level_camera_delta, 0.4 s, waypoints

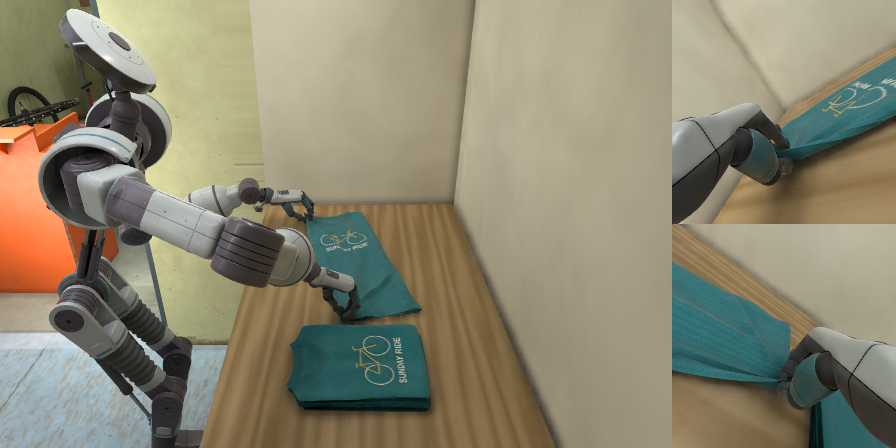R 6 966 1217, 10 99 0, 99 -10 0, 0, tips 22 52 151, 28 71 154, 6 68 153. L -133 966 1812, 48 87 12, -84 50 -21, 0, tips 25 -51 152, 33 -71 155, 6 -70 154. Base. Camera 994, -1 48 88, 100 1 0

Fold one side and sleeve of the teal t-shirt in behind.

R500500500500500502500t503522490i501481492m500493497 L467500491500494500501t500476490i497521491m500509495 B500500500
